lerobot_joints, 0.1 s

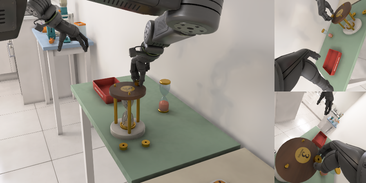R joints 74 45 -103 100 85 -33 -19, 480 -98 175, 0 -2 -100, 34 94 -2, 19, tips 14 24 104, 20 56 105, 4 55 105, -9 36 47, -18 35 43. L joints 62 69 -91 133 27 -54 36, 431 211 229, 20 24 -95, -77 64 0, 81, tips 13 11 103, 20 -89 104, 5 -89 105, -8 -34 56, -18 -32 50. Torso joints 931. Base. Camera -128 -685 533, 65 63 -42, 70 -71 1
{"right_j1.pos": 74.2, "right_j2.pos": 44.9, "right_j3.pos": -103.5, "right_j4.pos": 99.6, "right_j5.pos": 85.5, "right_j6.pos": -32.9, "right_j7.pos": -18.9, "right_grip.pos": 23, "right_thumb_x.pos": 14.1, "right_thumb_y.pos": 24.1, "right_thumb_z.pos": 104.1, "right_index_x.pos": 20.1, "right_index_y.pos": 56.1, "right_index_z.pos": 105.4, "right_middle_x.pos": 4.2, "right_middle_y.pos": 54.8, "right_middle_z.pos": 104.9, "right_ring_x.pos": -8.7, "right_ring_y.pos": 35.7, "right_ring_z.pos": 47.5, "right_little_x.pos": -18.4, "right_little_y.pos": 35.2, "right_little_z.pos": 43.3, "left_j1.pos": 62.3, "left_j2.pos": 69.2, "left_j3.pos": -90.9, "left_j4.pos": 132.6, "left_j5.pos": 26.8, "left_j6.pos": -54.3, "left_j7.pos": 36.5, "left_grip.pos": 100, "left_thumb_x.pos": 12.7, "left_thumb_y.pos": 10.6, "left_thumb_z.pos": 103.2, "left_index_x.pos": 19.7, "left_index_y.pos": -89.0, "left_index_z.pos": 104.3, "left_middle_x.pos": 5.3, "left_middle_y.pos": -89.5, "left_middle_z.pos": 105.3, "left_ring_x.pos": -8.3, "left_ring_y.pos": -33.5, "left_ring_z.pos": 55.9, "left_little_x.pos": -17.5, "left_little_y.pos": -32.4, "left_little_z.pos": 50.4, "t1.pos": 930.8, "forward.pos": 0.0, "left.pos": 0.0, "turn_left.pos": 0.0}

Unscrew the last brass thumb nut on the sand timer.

{"right_j1.pos": 70.8, "right_j2.pos": 39.5, "right_j3.pos": -96.3, "right_j4.pos": 86.5, "right_j5.pos": 111.0, "right_j6.pos": -50.7, "right_j7.pos": -66.5, "right_grip.pos": 5, "right_thumb_x.pos": 13.8, "right_thumb_y.pos": 41.9, "right_thumb_z.pos": 98.1, "right_index_x.pos": 18.4, "right_index_y.pos": 44.9, "right_index_z.pos": 102.2, "right_middle_x.pos": 4.9, "right_middle_y.pos": 47.3, "right_middle_z.pos": 101.9, "right_ring_x.pos": -8.7, "right_ring_y.pos": 36.7, "right_ring_z.pos": 46.5, "right_little_x.pos": -18.1, "right_little_y.pos": 35.2, "right_little_z.pos": 43.2, "left_j1.pos": 62.3, "left_j2.pos": 69.1, "left_j3.pos": -90.8, "left_j4.pos": 132.5, "left_j5.pos": 27.0, "left_j6.pos": -54.4, "left_j7.pos": 36.4, "left_grip.pos": 100, "left_thumb_x.pos": 12.6, "left_thumb_y.pos": 10.3, "left_thumb_z.pos": 103.3, "left_index_x.pos": 19.2, "left_index_y.pos": -89.0, "left_index_z.pos": 104.3, "left_middle_x.pos": 4.9, "left_middle_y.pos": -89.5, "left_middle_z.pos": 105.3, "left_ring_x.pos": -8.3, "left_ring_y.pos": -34.2, "left_ring_z.pos": 55.3, "left_little_x.pos": -17.3, "left_little_y.pos": -32.5, "left_little_z.pos": 50.3, "t1.pos": 930.6, "forward.pos": 0.0, "left.pos": 0.0, "turn_left.pos": 0.0}
